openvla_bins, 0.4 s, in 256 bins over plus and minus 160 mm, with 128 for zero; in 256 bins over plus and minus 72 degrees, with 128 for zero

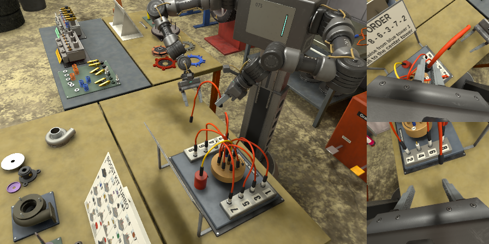R 55 -104 1430, 24 96 11, -92 26 -29, 71. L 147 -82 1107, -58 52 62, 37 -51 78, 15. Base. Camera 1876, 2 -74 -68

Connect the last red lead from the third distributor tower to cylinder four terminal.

108 170 107 126 125 129 93 128 128 128 128 129 128 0 128 128 128
